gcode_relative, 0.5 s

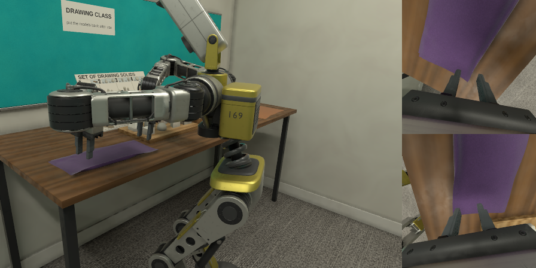R 320 -33 72, 16 -5 -99, 98 -14 16, 36. L 407 219 71, 16 -5 -99, -98 13 -16, 36. Base. Camera -211 939 437, 27 -91 -31, -95 -30 5

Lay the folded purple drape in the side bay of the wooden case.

T1 G91 G1 X43.3 Y20.3 Z3.5 A-0.6 B2.7 C20.4 S50.3
T2 G91 G1 X-13.2 Y-33.2 Z4.2 A-0.4 B2.7 C20.0 S50.1
